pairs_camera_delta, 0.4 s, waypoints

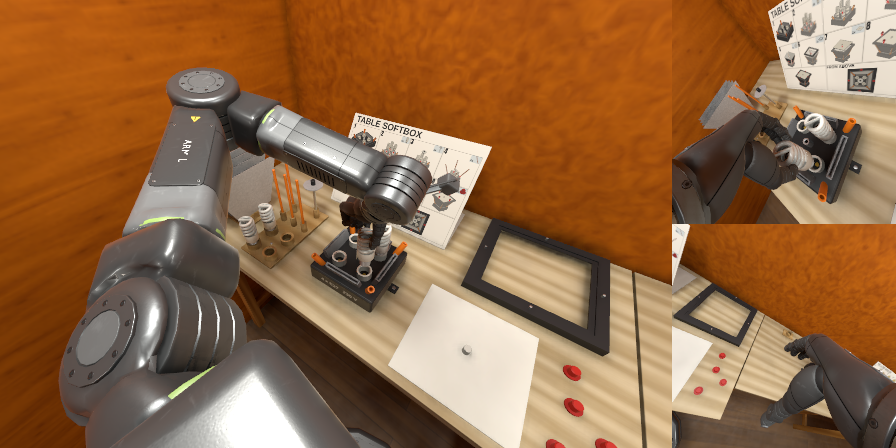R 460 128 116, 2 72 69, 72 -49 49, 96, tips 15 -12 123, 21 106 124, 4 106 125, -13 107 122, -28 104 102. L 67 24 556, 2 72 69, 31 66 -69, 34, tips 15 -21 124, 25 -69 126, 6 -71 125, -10 -43 56, -22 -42 51. Base. Head 46 42. Camera 1396, -3 -72 -69

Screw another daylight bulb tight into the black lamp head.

R: position x=-1 y=-1 z=+0 rotation rx=+0.0 ry=+0.1 rz=-0.1 | L: position x=+0 y=+7 z=+7 rotation rx=-0.2 ry=+0.2 rz=-0.1 grip=-14 thumb thumb_x=+3 thumb_y=-18 thumb_z=-4 index index_x=-2 index_y=+10 index_z=-2 middle middle_x=+0 middle_y=+8 middle_z=-2 ring ring_x=+0 ring_y=+0 ring_z=+0 little little_x=+0 little_y=+0 little_z=+0 | base forward=+0 left=+0 turn_left=+0.0 | head pan=-0.6 tilt=+0.0
